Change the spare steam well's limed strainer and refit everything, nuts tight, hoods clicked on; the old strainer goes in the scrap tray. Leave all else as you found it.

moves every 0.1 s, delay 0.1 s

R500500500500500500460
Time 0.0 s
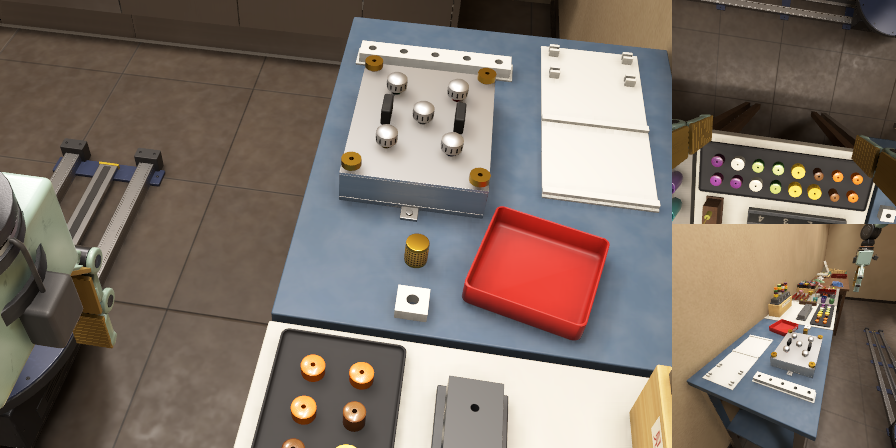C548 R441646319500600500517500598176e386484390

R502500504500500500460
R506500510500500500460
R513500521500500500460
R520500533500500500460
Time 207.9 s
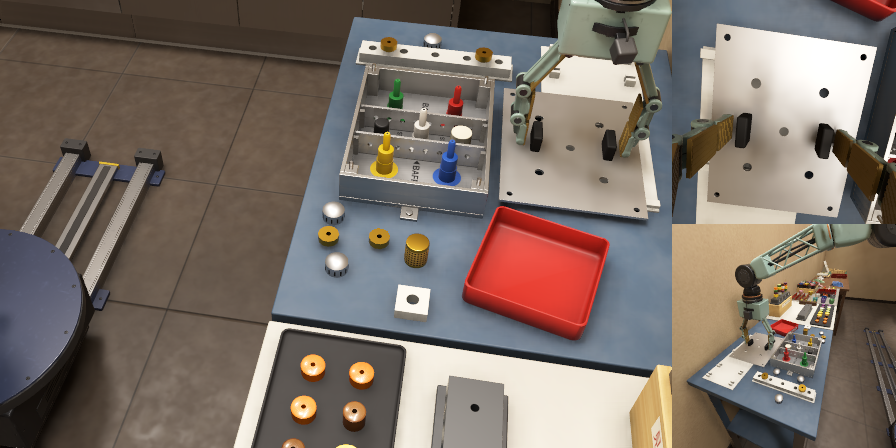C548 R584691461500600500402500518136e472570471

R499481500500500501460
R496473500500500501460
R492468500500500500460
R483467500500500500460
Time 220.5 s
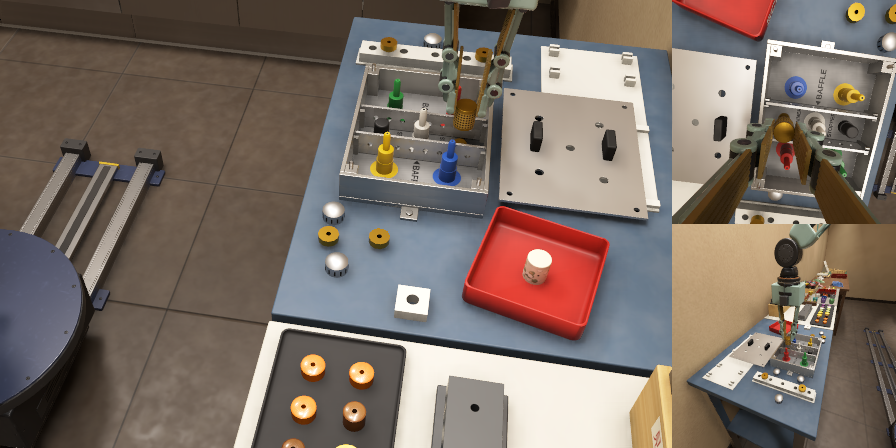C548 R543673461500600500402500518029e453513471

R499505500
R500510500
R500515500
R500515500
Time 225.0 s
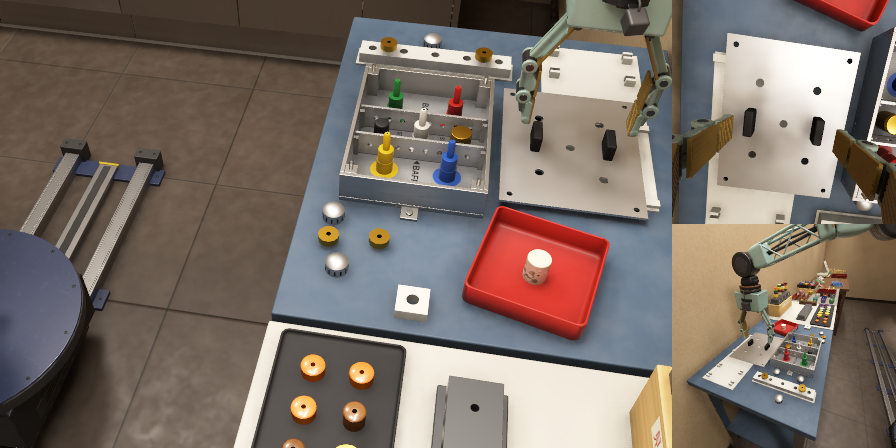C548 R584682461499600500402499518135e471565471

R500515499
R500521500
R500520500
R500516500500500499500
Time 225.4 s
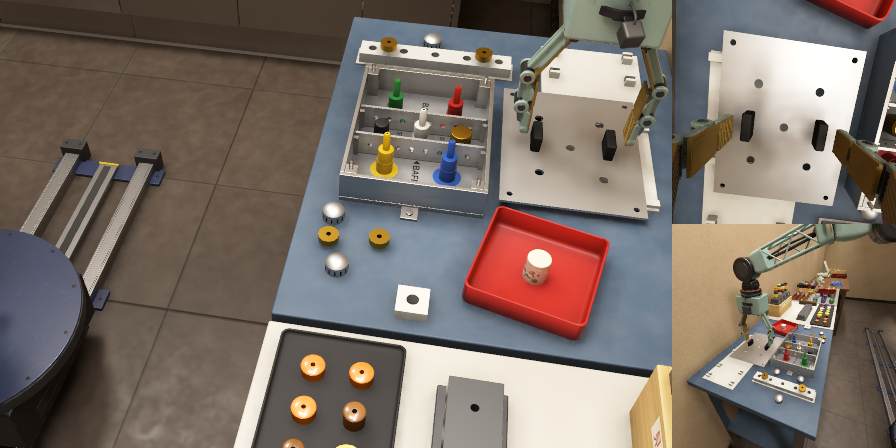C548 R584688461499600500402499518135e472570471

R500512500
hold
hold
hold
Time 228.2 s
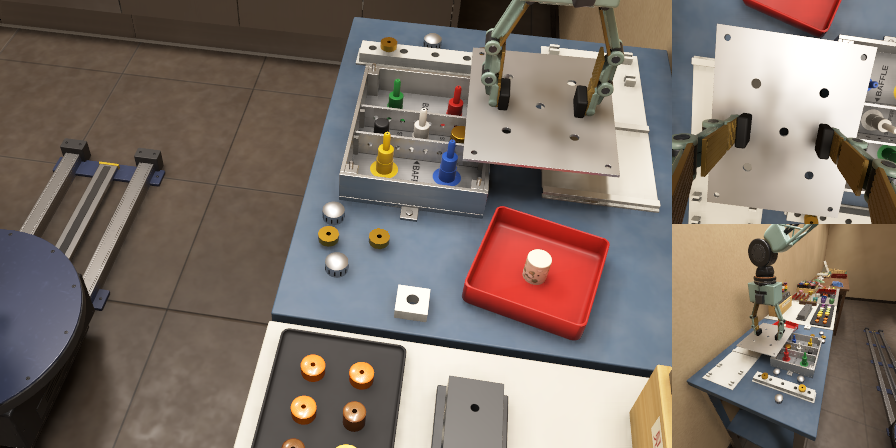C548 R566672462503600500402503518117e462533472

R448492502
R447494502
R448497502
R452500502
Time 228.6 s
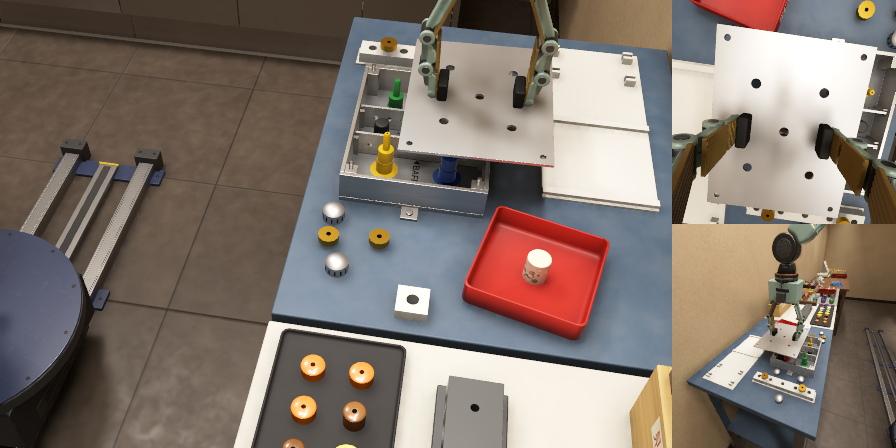C548 R544670463503600500402503518117e452512472

R459504502
R472507501
R485509500
R495507500
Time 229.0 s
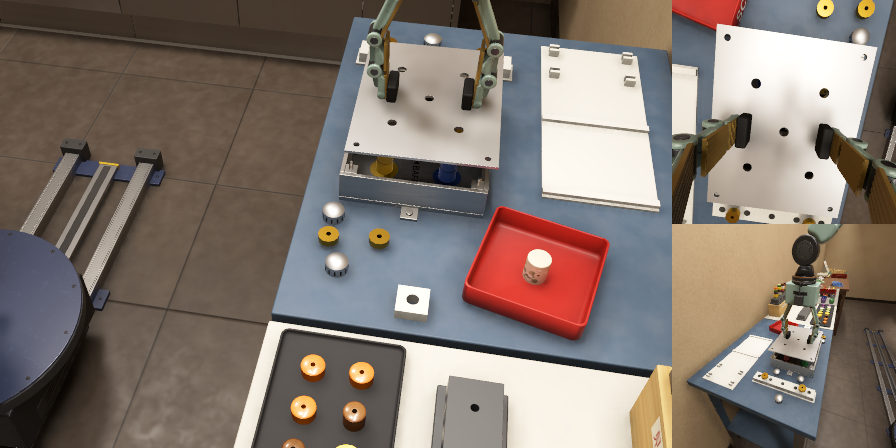C548 R529672464502600500402502518117e446502472

R499503500
hold
hold
R500499500
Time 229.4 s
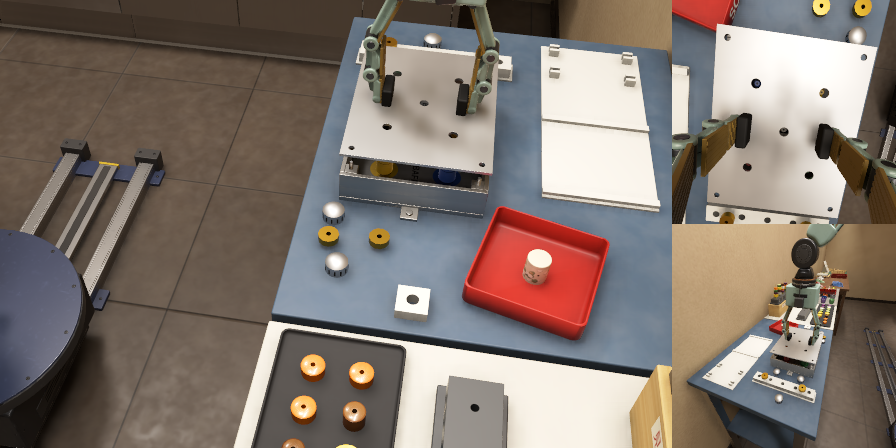C548 R529673464500600500402500518117e447503472

R500500500
R500502500
R500503500
R500504500
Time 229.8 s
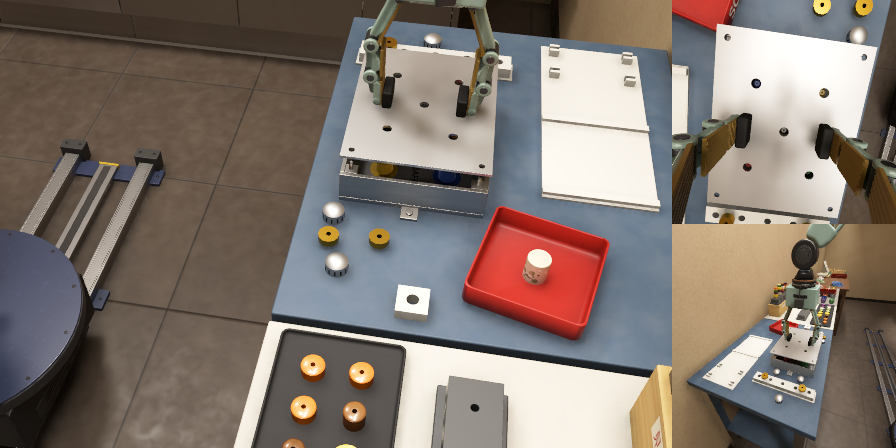C548 R529674464500600500402500518117e448504472

R500504500
R500504500
R500504500
R500503500
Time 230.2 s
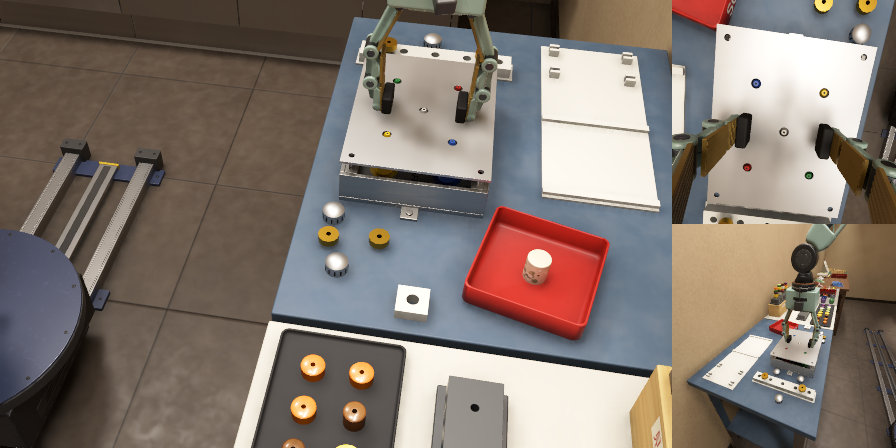C548 R529677464500600500402500518117e449506472

R500504500
R500504500
R500504500
R500504500
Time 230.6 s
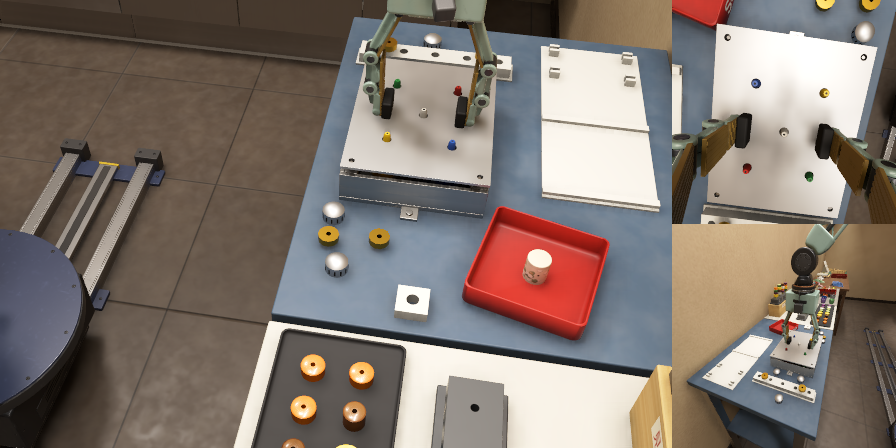C548 R529679464500600500402500518117e450507472

R500504500
R500504500
R499503500
R499501500
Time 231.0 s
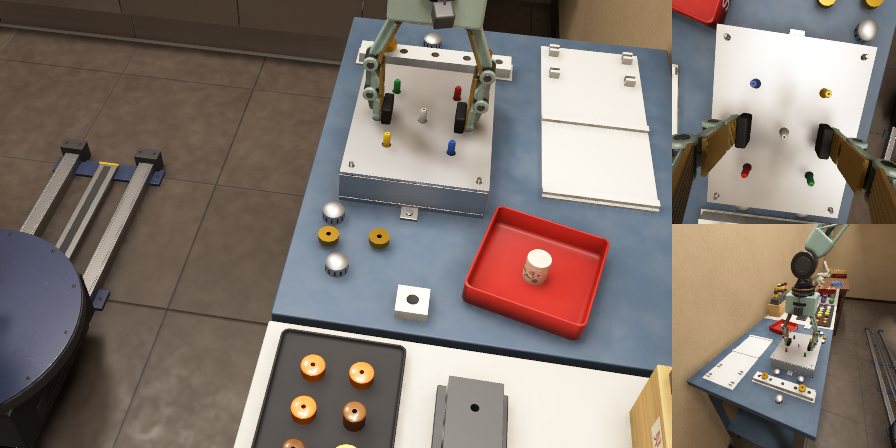C548 R529682464500600500402500518117e450509472

hold
R500500500
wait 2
R500501500500500501518
R500500500
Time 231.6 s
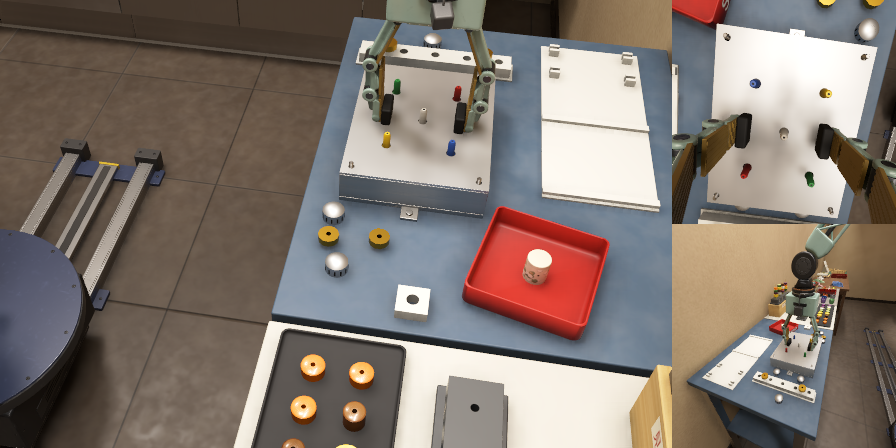C548 R529682464500600500402500518117e451509472

hold
hold
R500500500500500500500
hold
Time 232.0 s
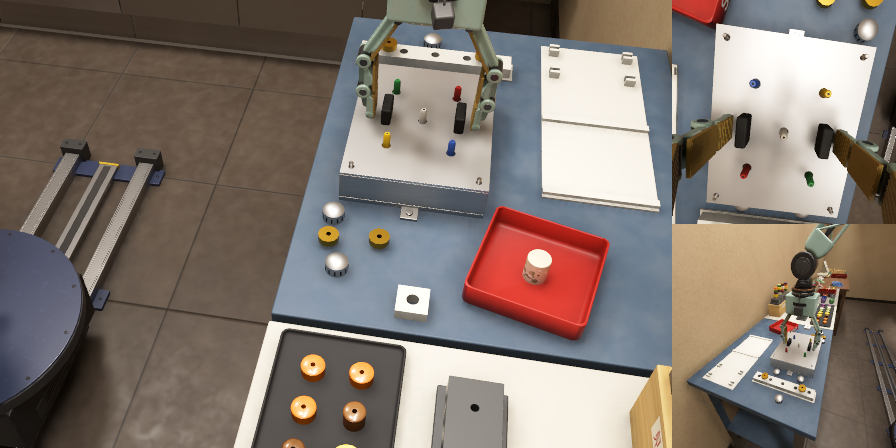C548 R529682464500600500402500518136e451509472

hold
hold
hold
R500496500
R500492500
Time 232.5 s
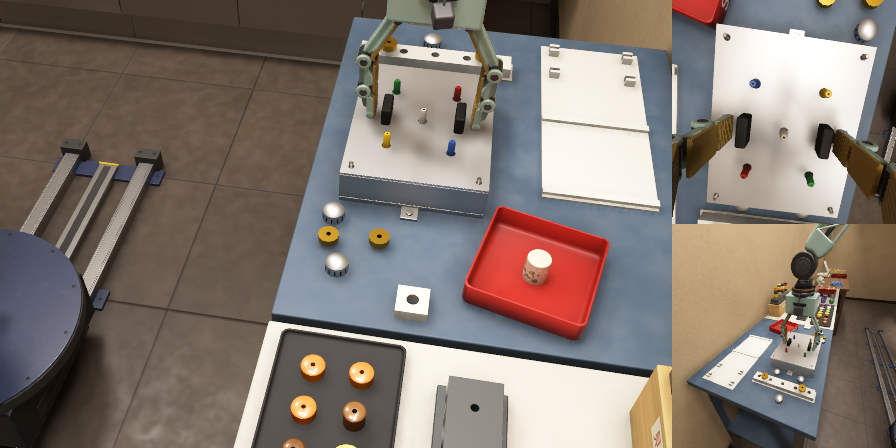C548 R529682464500600500402500518136e450509472

R500484500
R500479500500499500460
R502474503500497500460
R506473509500493500460
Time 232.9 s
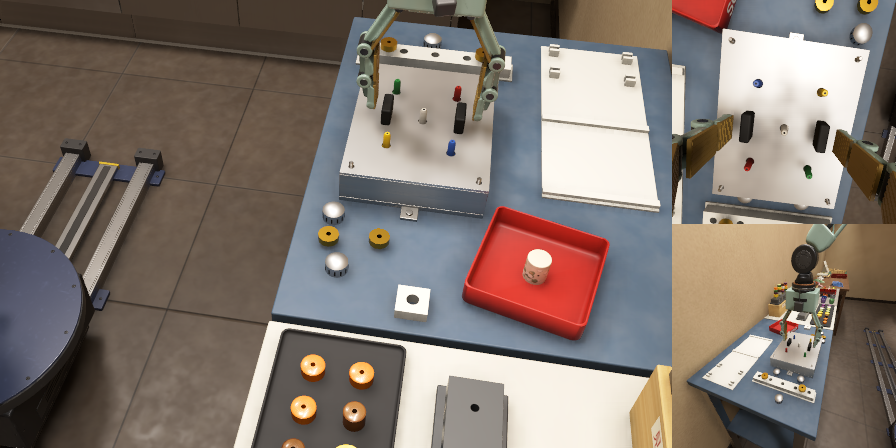C548 R529676464500600500402500517136e448505472

R514479524500488501460
R522488537500484501460
R528496546500481501460
R530500548500480500460
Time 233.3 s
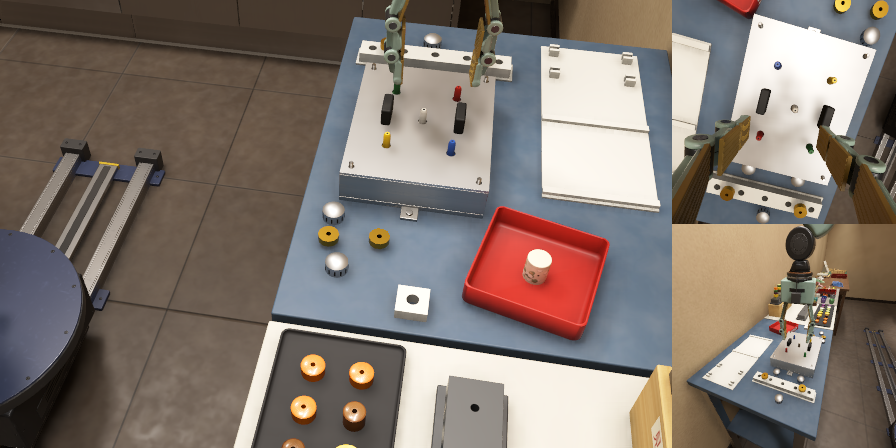C548 R534667472500600500400500502087e447503477

R530504549500480499466
R529506549500480499500
R529509549501480499500
R529514547501480499500
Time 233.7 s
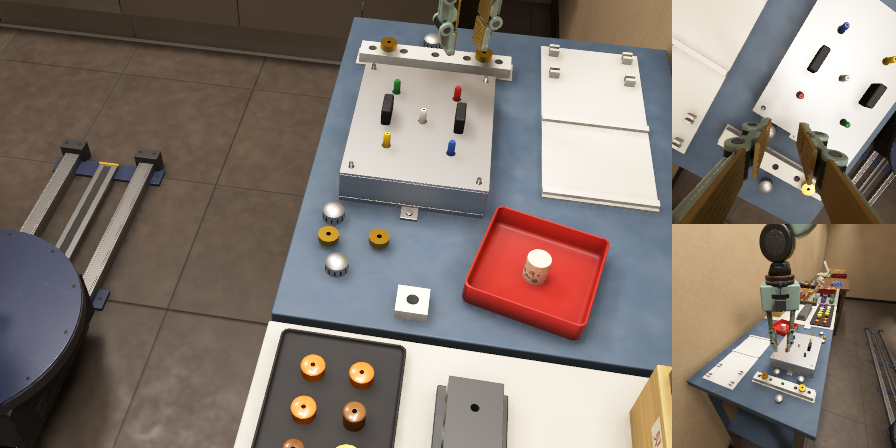C548 R546668492499600499404499473039e453512490

R525520541501481498500
R520525533501484498500
R512524519501489498500
R506520508501493498500
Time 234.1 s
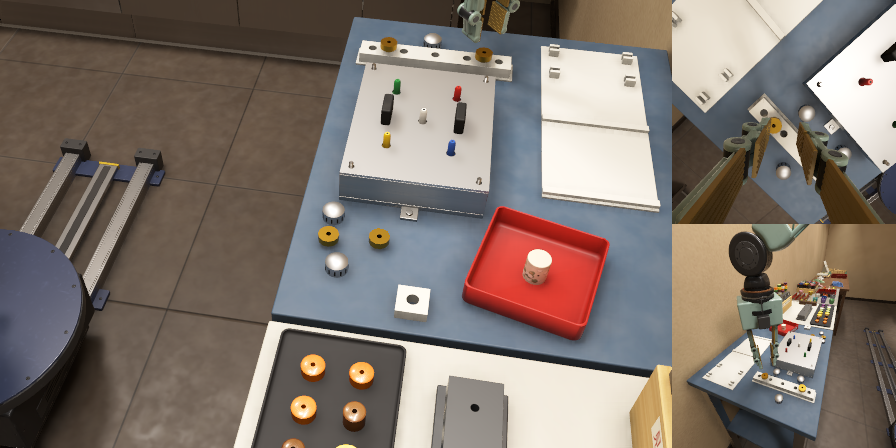C548 R557675509498600499414498448039e459526501

R501511502
hold
R500500499501500499500
hold
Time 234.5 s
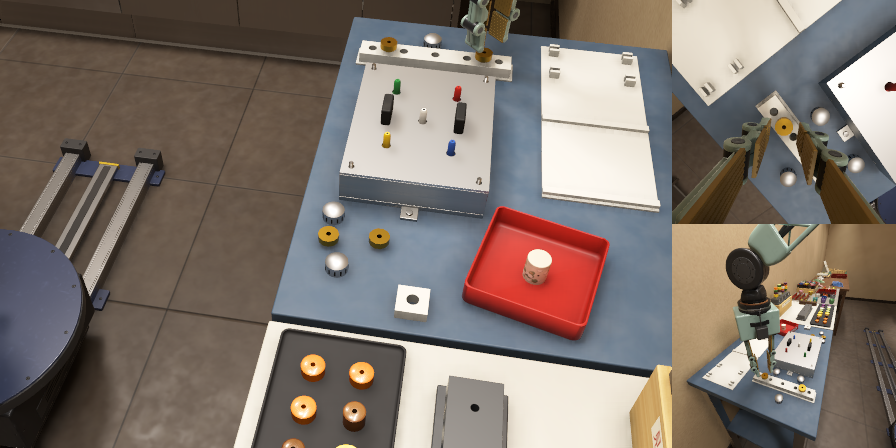C548 R558680512500600499418499443039e461530502

hold
R500506500
R500512500
R500517500
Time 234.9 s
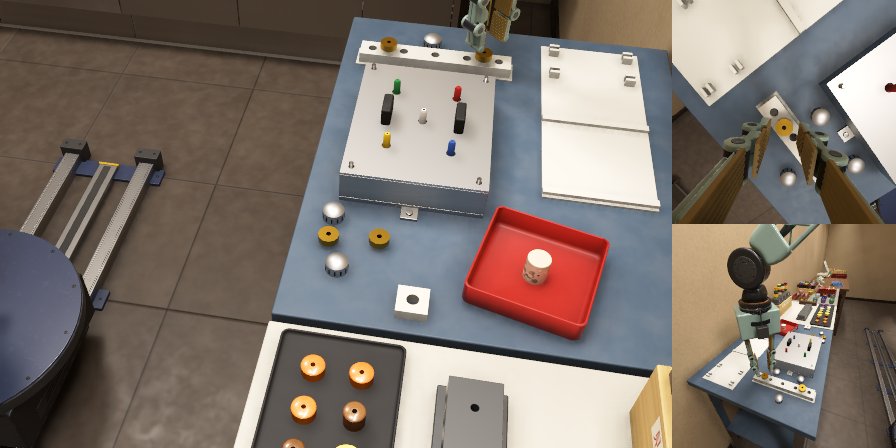C548 R558681511500600500418500443039e461530501

R500517500
R500512500
R500508500
R500503500
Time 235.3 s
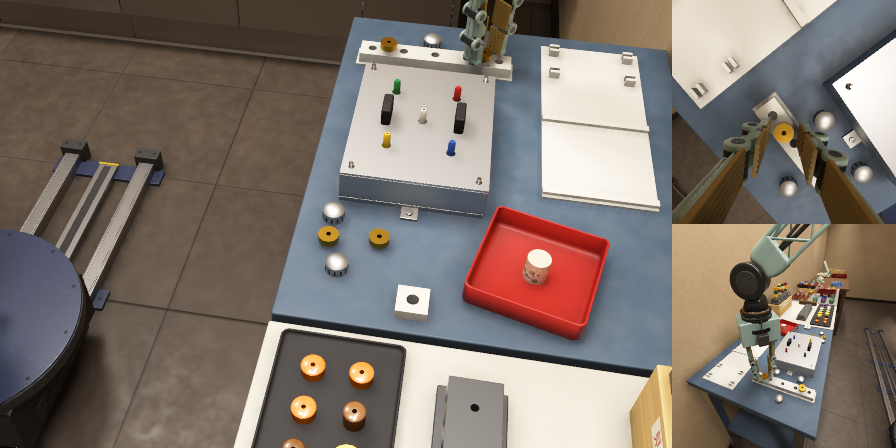C548 R558687511500600500418500443039e463534502

hold
hold
R500500500500500500462
hold
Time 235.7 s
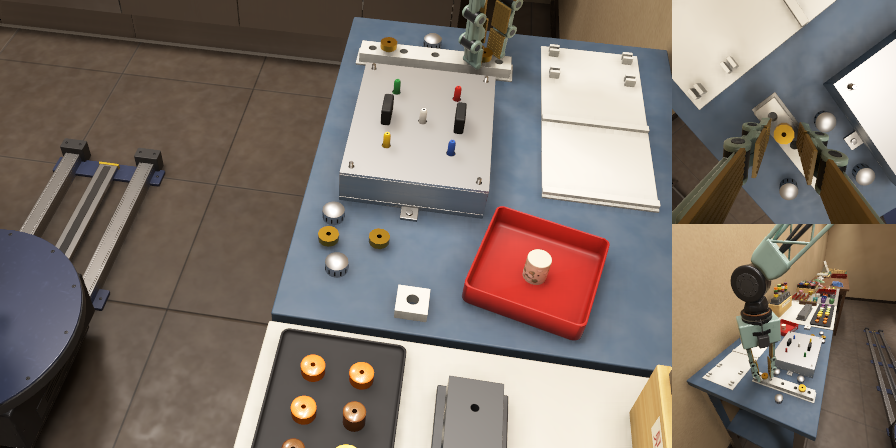C548 R558688511500600500418500443039e463535502

hold
hold
hold
hold
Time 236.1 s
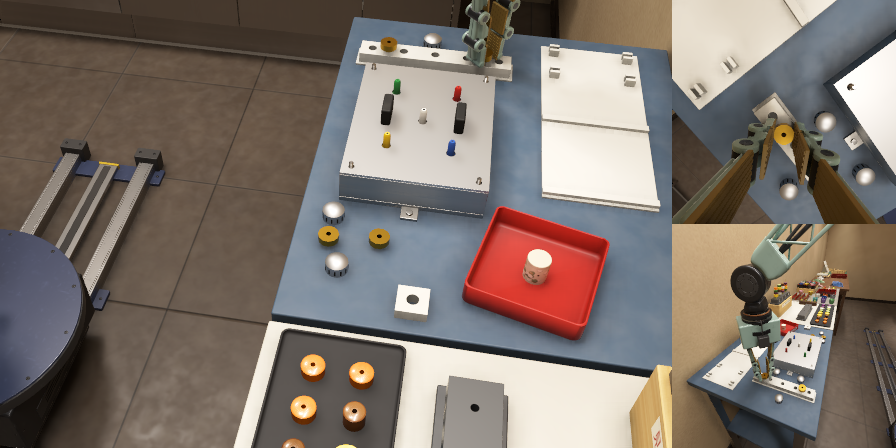C548 R558688511500600500418500443025e463535502

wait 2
R500497500500499500500
R500492500500498500500
R500484499500493500500
R500478497500488500500
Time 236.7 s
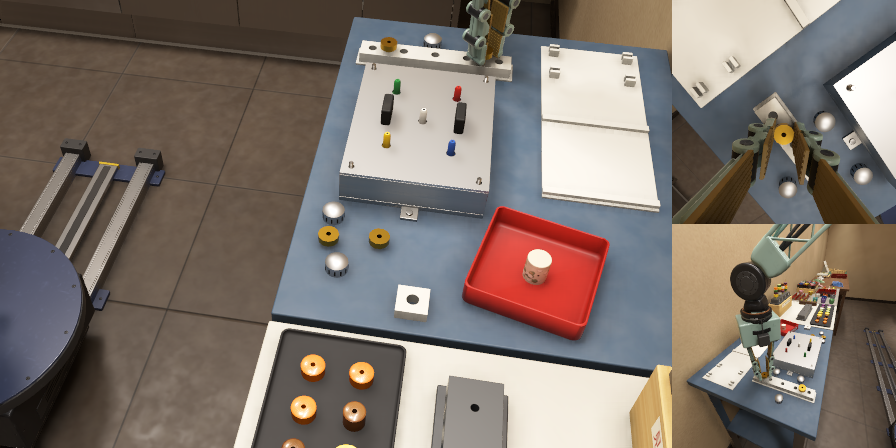C548 R558686511500600500419500441025e463534502

R498472489500483501500
R497470479500478501500
R495476465500474501500
R494484456500472501500
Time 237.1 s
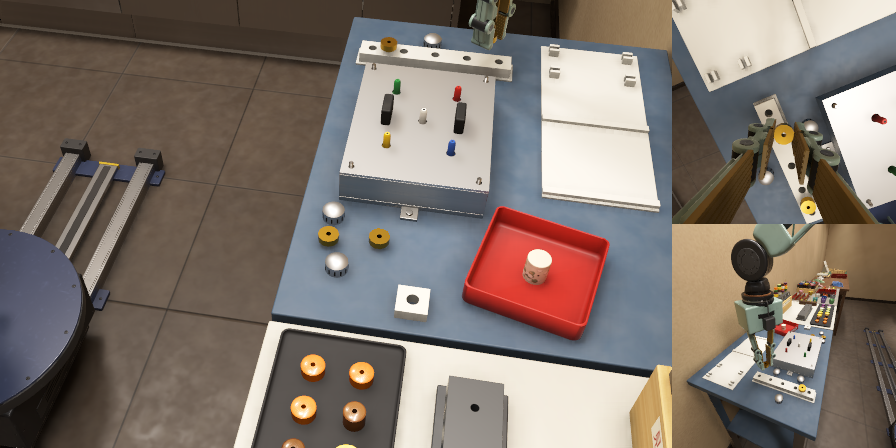C548 R557674503500600499443500418025e459524496

R494496456501474501500
R495503462500478501500
R497510476499485500500
R498512489499492500500
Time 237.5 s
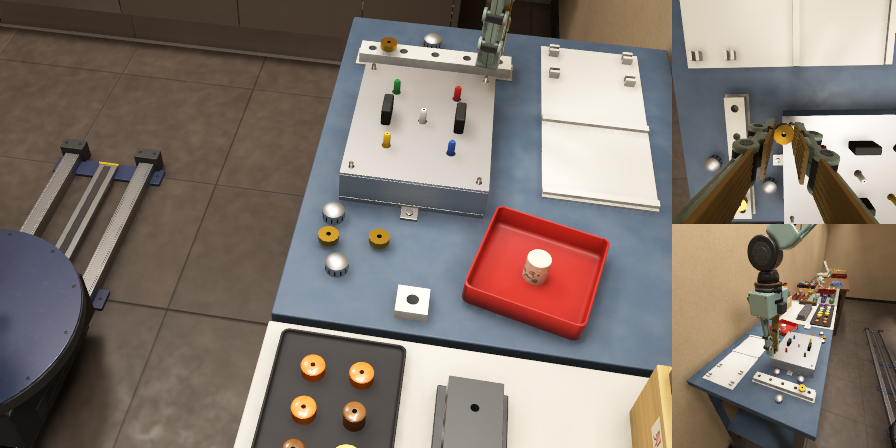C548 R555674488500600501470501405025e458522488

R499507498
R500502500499499500500
hold
hold
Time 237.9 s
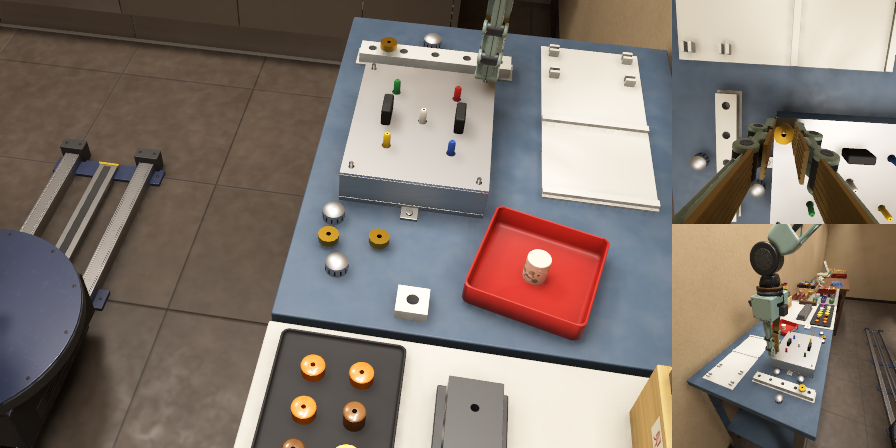C548 R555676487500600500475500403025e459523486

R501502500
R501504500
R501506500
R500506500
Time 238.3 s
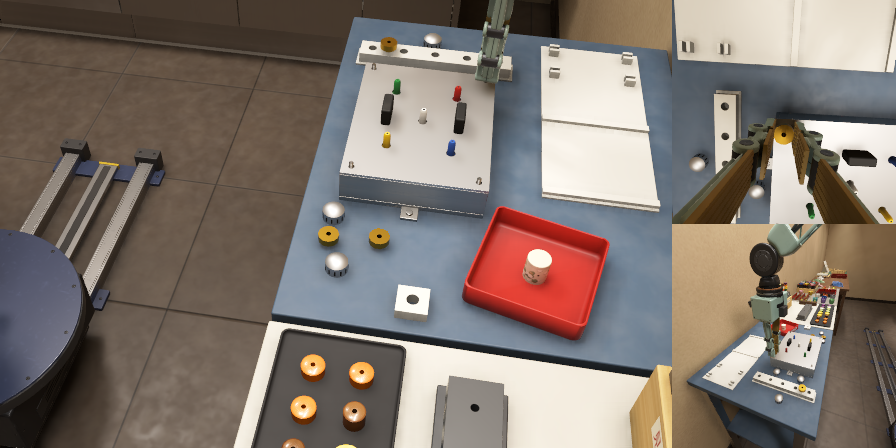C548 R555678487500600500474500403025e459524486

R500505500
R500504500
hold
R499501500
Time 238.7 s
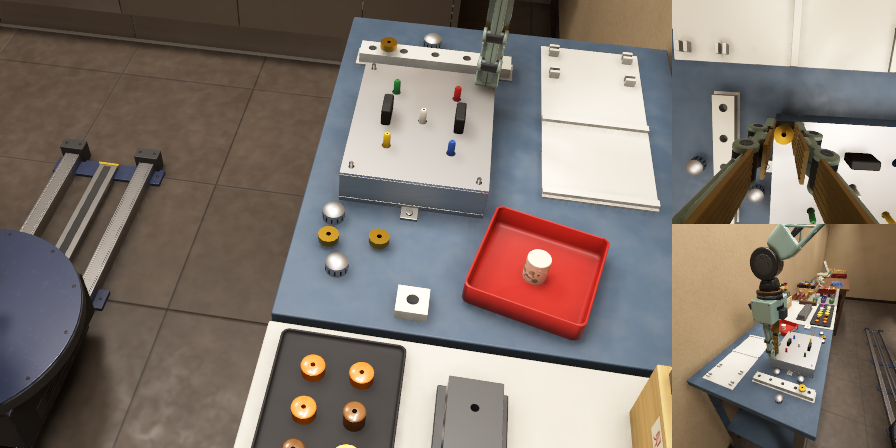C548 R555679487500600500474500403025e460525486

hold
hold
R499501500500517500500
R499501500500534500500
R499501500500541500500
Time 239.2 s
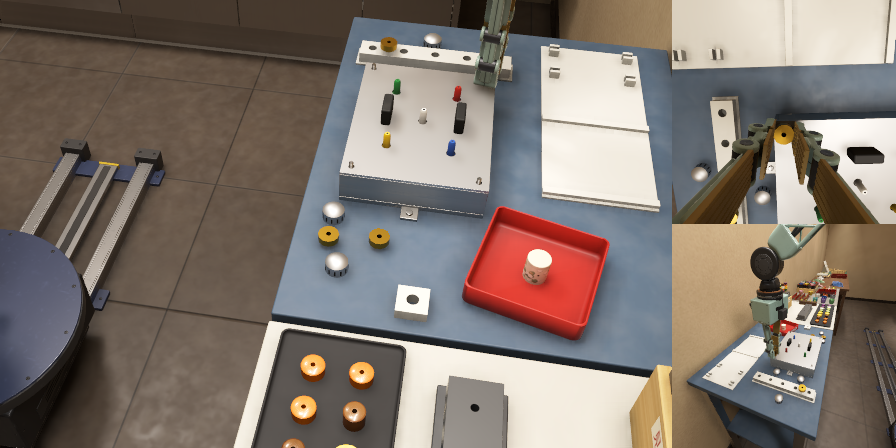C548 R555679487500600500460500409025e460525486

R499501501500542500500
R499501501500542500500
R500501501500543500500
R500501500500542500500
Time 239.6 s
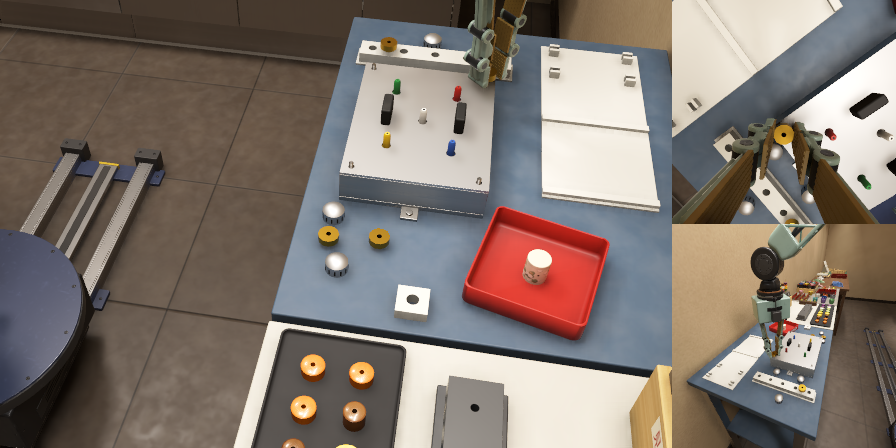C548 R555679487500600500415500448025e460525486

R500501501500542500500
R500501501500543500500
R500501501500542500500
R500501501500542500500
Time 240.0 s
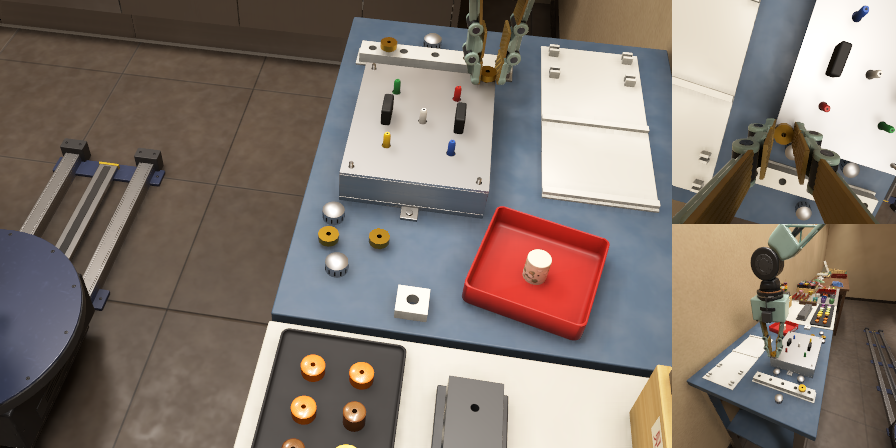C548 R555679487500600500400500508025e460525486

R500501501500542500500
R500501501500542500500
R501501501500542500500
R501501501500542500500
